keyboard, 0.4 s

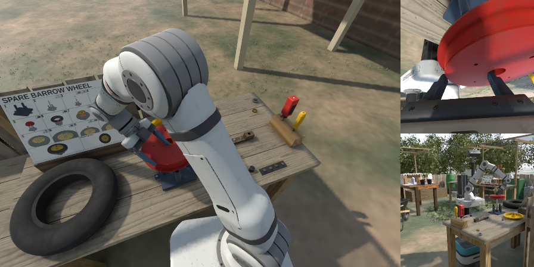R -147 519 361, 62 76 -20, 42 -9 90, 81. Base. Head -7 49. Camera 757, 0 75 66, 100 0 0

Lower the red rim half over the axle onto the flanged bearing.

> a1 f32 s1 x10
